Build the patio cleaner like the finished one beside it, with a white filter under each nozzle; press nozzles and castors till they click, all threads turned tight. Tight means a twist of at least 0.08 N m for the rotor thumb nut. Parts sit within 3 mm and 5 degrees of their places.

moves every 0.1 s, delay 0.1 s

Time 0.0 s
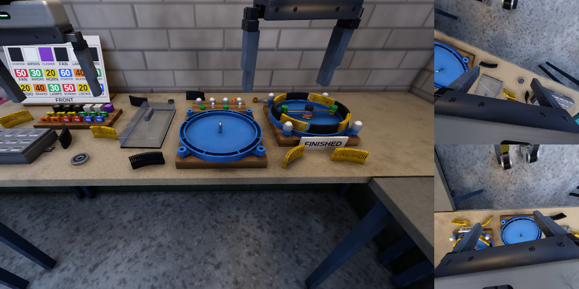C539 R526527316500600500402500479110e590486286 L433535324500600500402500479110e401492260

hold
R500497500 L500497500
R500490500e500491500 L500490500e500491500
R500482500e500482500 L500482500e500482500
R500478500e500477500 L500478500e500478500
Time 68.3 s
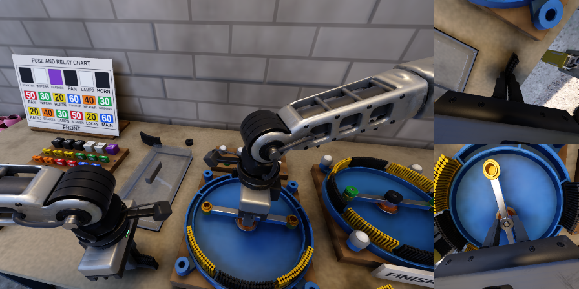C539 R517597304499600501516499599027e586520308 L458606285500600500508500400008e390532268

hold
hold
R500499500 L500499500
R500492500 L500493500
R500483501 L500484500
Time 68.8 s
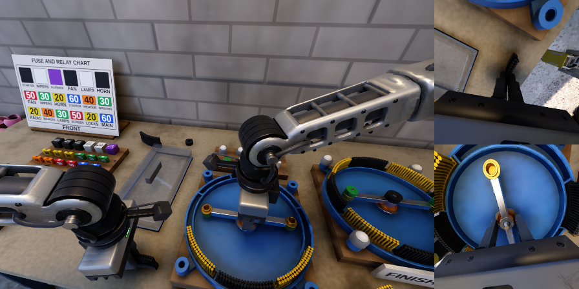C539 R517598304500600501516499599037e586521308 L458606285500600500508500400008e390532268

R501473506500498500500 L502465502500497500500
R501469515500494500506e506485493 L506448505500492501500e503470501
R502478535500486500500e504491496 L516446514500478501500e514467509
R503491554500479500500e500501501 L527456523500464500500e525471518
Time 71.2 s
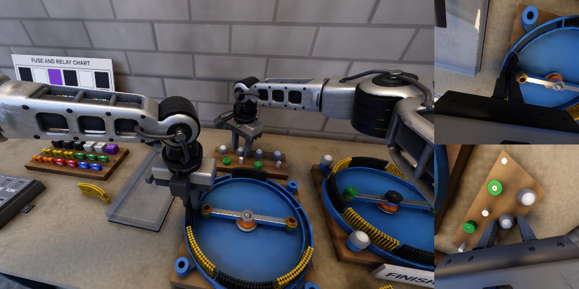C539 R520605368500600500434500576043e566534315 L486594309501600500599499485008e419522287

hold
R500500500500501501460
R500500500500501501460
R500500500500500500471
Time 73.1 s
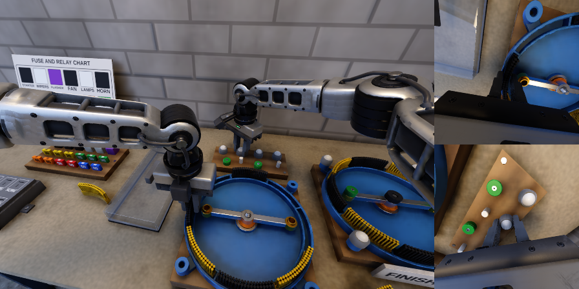C539 R520606368500600500435500576028e566535315 L486596309501600499599499485017e419524287

L494476502501505500500
L485474504500512500507
L466482509500526500500
L448493514500539500500
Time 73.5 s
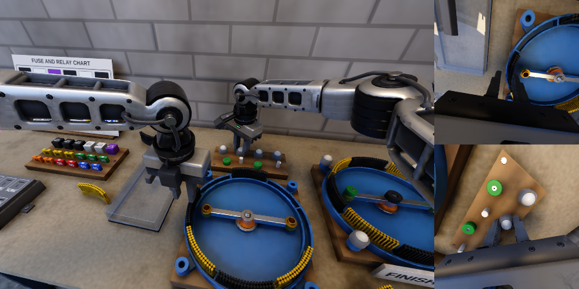C539 R520606368500600500435500576028e566535315 L481586311501600500596499472024e416519285

L439499516500546500500e461504477
L438500517500547501500
L439500517500548501500
L438501516500548500500
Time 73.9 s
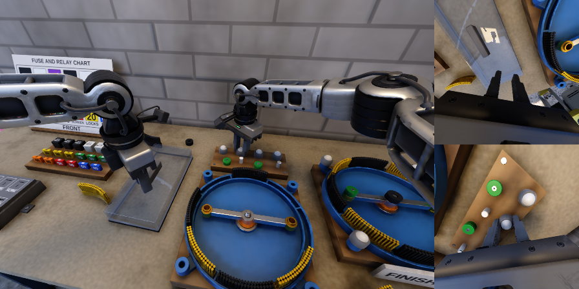C539 R520606368500600500435500576028e566535315 L456585317500600500559500419024e400521275

L438501517500548500500
L439501517500548501500
L444502515500544501500
L453507512500537500500
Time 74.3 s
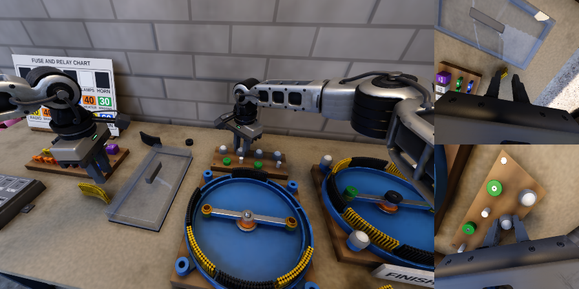C539 R520606368500600500435500576028e567535315 L429586324500600500494500400024e389525266

L468511508500526500500
L485511505500514501500
L496507502
L500503500
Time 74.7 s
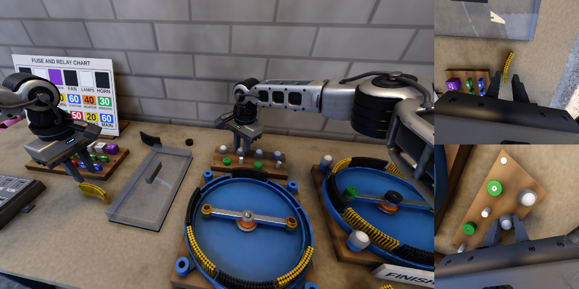C539 R520606368500600500435500576028e567535315 L418590327500600499463500407024e387528262

hold
hold
hold
R500493500 L499508501500498500500
R500483500 L497517502500497500500
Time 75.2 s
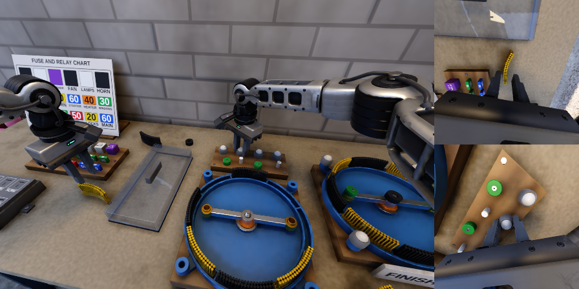C539 R520606368500600500435500576028e566535315 L418590327500600500463499407024e387528263

R499464497 L497531502e502509503
R496449490e508471497 L499539501501499500500
R489448474500501500500e513467494 L500530500
R482459456e515471493 L500515499500500499476
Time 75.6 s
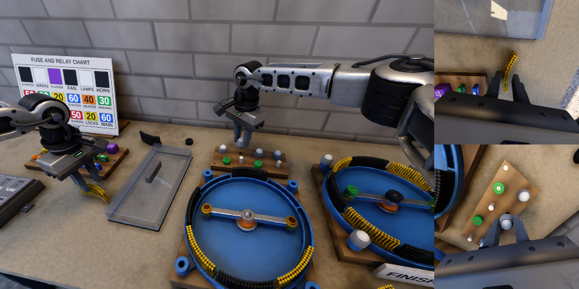C539 R519592367500600501435499576028e569527315 L417602328500600500466500406024e387531264

R477478443499502500500e514481493
R474491437499502500500 L501501500500500500500
R473499435499502500500
R472501434499502500500
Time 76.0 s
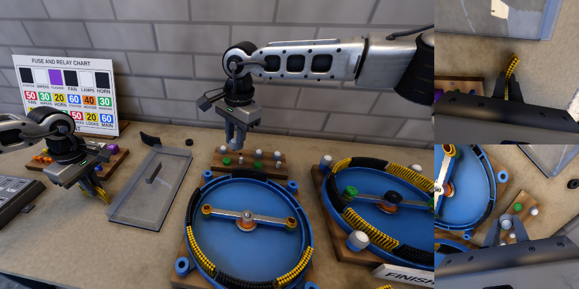C539 R510581345500600501437499577028e575518312 L417606328500600500466500406008e387533264

R472501434499502500500
R472501434499502500500e482490502
R472500434499502501500e475488502
R472500434500502501500e469488502
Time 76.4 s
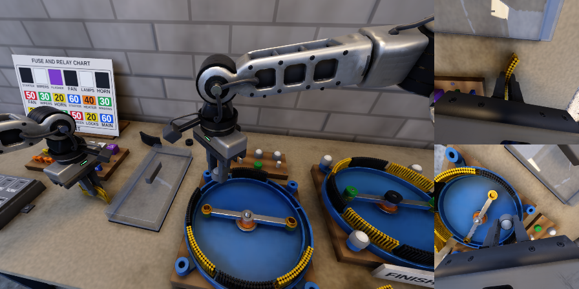C539 R499581317500600501439499579028e570514312 L417606328500600500466500406008e388533264

R473501435500502500500e461489501
R475501439499502500500
R480500452
R486500467
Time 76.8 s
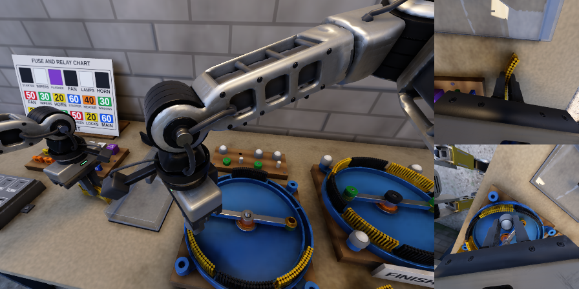C539 R488581290500600501441499581028e555509312 L417606328500600500466500406008e388533264

R493500484
R497500495
hold
hold
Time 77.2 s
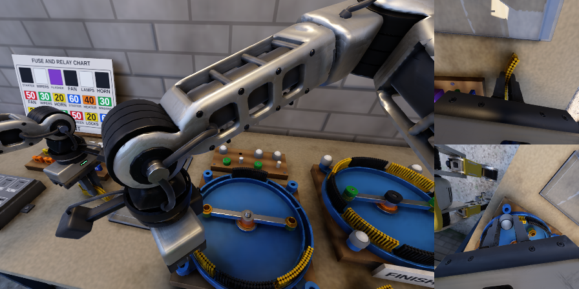C539 R485581281500600500442500581028e548508311 L417606328500600500466500406008e388533264

hold
R499508500
R499517500500501500500
R499526500
R500528500
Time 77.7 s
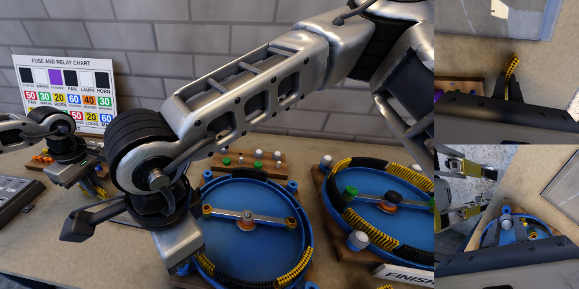C539 R484584281500600500442500581028e547510312 L417606328500600500466500406008e388533264

R500522500
R500513500
R500506500
hold
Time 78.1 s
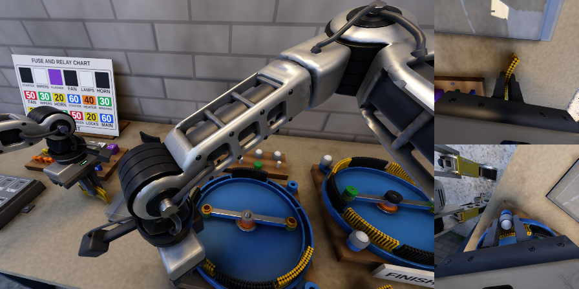C539 R484593281500600500442500582028e544515313 L417606328500600500466500406008e388533264

hold
hold
R500503500
R500507500
R500512500
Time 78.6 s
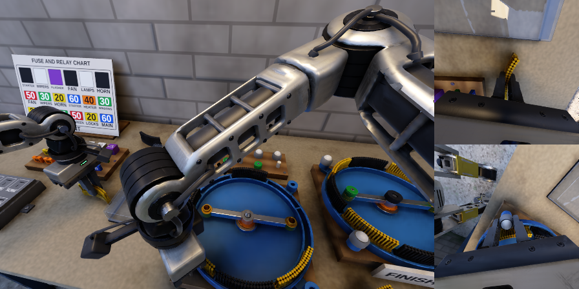C539 R484595281500600500442500582028e544516313 L417606328500600500466500406008e388533264

R500514500
R500517500
R500520500e493508500
R499519500500500500500
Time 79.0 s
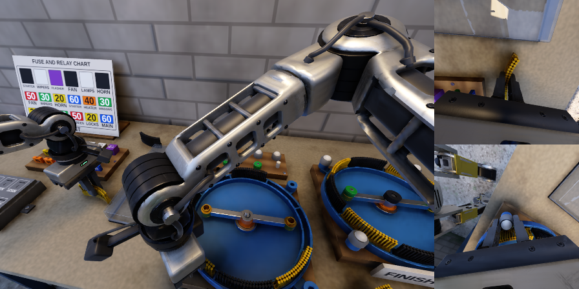C539 R484597281500600500442500581029e543517314 L417606328500600500466500406008e387533265

hold
R500515500
hold
R500514500
R500510500
R500505500
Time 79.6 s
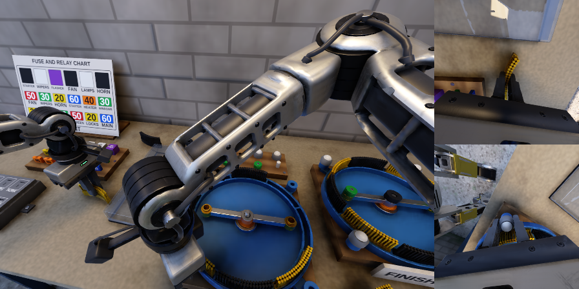C539 R484598281499600501442499581028e543517314 L417606328500600500466500406008e387533265

R500501500
R500498500
hold
R500497500
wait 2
R500499500
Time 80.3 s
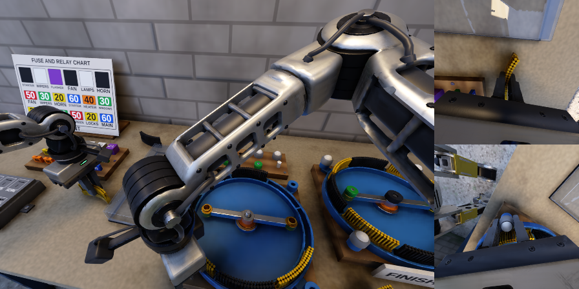C539 R484597281499600500442499581028e543516313 L417606328500600500466500406008e388533264

R500500500500500500510
hold
hold
hold
R500499500
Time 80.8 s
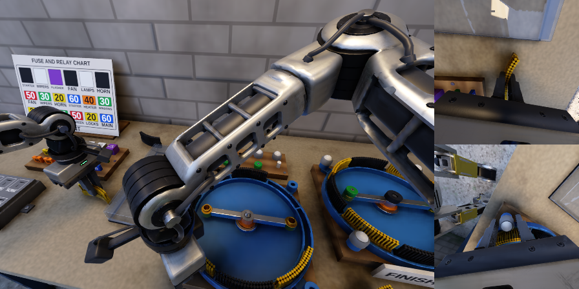C539 R484597281499600501442499581038e543516313 L417606328500600500466500406008e388533264

R500492500
R501484501
R504475505
R510472512500500500505
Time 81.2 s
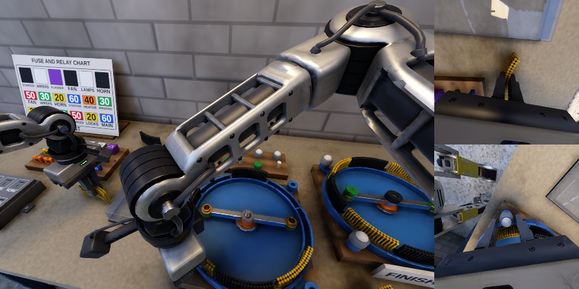C539 R485593281499600500442499581038e544515313 L417606328500600500466500406008e388533264

R522480527500499500500
R534492542
R542499551500498499500
R544501553e556506492
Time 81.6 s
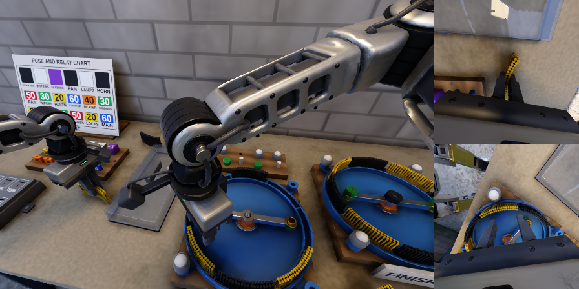C539 R495585295499600500441499581043e560512313 L417606328500600500466500406008e388533264

R544501554500498500500e552506488
R544500555500498500500
R544500555
R544500554500498499500
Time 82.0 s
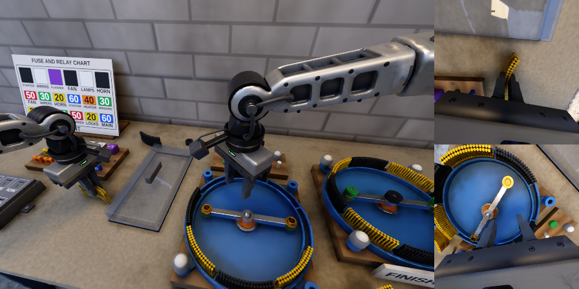C539 R514585318499600500439500579043e582515309 L417606328500600500466500406008e387533264

R545500554
R545500554501498500500
R544500555501498500500e510505495
R543500554501498499500e503503499
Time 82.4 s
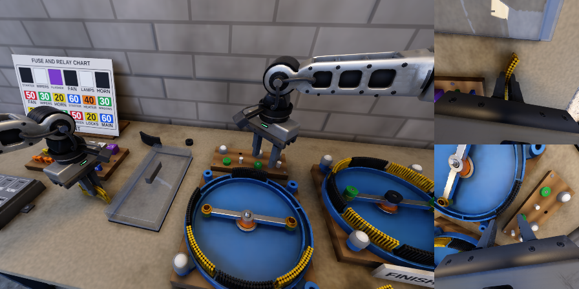C539 R533585341499600500437500578043e593520304 L417606328500600500466500406008e387533264

R540501551501498499500
R535503544
R522508529500499500500
R510512515
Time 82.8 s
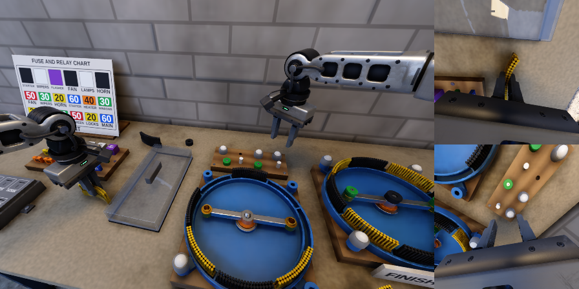C539 R549587361500600500436500577043e594522304 L417606328500600500466500406008e387533264

R502509506501499500500
hold
hold
hold
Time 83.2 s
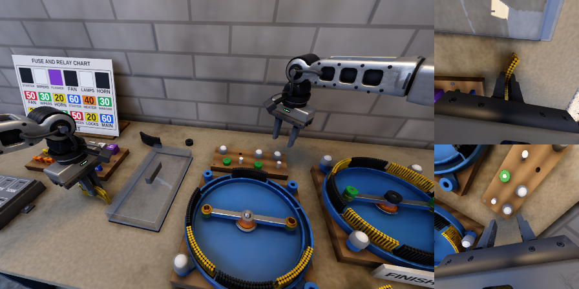C539 R551590363499600500435500576043e593524305 L417606328500600500466500406008e388533264

hold
hold
R499500500
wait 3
R498508500 L500494500
R497518500500500499500 L500484500
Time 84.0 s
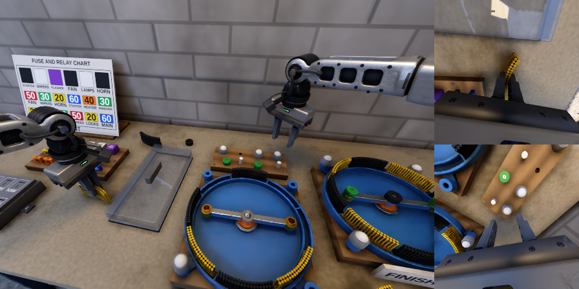C539 R550590363499600500435499576043e592524306 L417606327500600500466500406008e388533264

R498532500 L503464501500498500500
R499540500 L510447501500496500500
R500532500 L529445501500490500500
R500517500 L548455501500484500500
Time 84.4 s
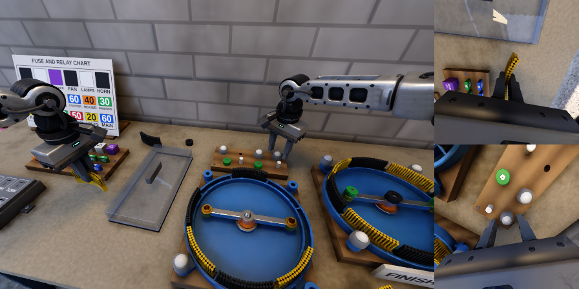C539 R549604363501600500435500576043e591529307 L420589328500600500470500405008e387528263

R500506501 L561474501500479500500
R501501500500500500460 L567489501500477500500
R500500500500500500460 L570498502500476500500
R500500500500500500468 L571500502500475499500e542494530
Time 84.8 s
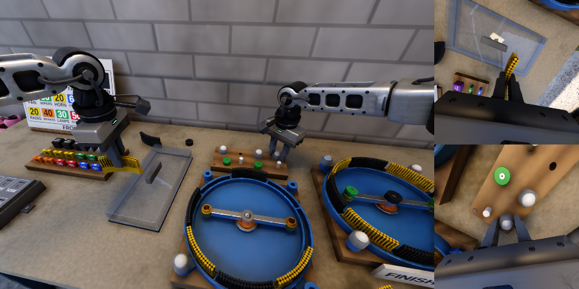C539 R550606363500600500435500576028e590531307 L447579328500600500500500400008e397522273

L571501502500475499500e546493527
Re499496500 L570500502500475500500
L569499502500476500500
L567499502501477499500
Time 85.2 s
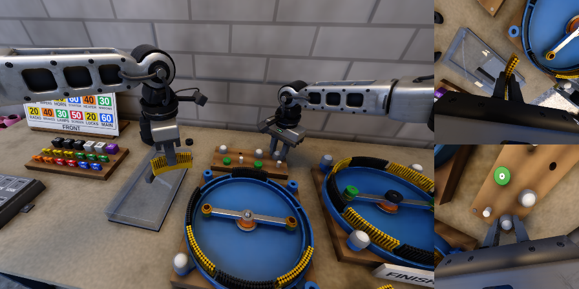C539 R550606364500600500435500576028e590530307 L477579330500600499536500407008e417518285

L555500502501481499500
L539500501500486499500
L520500500500492500500
hold
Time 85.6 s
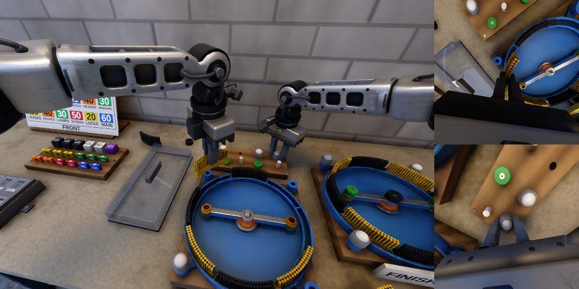C539 R549606364500600500435500576028e590530308 L498579330501600500558499418008e436519291

L500500501
hold
hold
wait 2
L500508500
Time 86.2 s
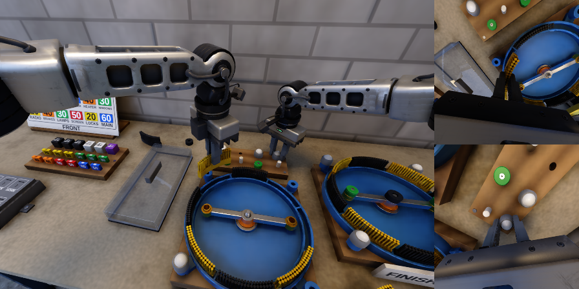C539 R549606364500600500435500576028e590530308 L498579330500600500559500419008e438519291

L501517500
L501528499
L501533500
L500527500
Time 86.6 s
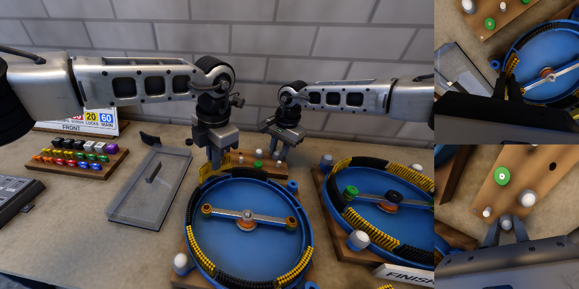C539 R549606364500600500435500576028e590530308 L499585330500600500559500419008e438522291

L500516500
L500507500
hold
hold
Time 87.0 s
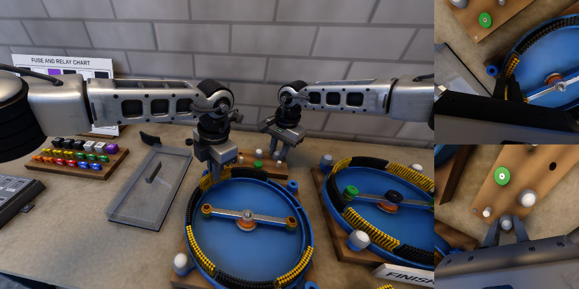C539 R549606364500600500435500576028e590530308 L499594330500600500559500419008e439526292

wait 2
L500504500
L500507500
L500506500
L500503500500500499510
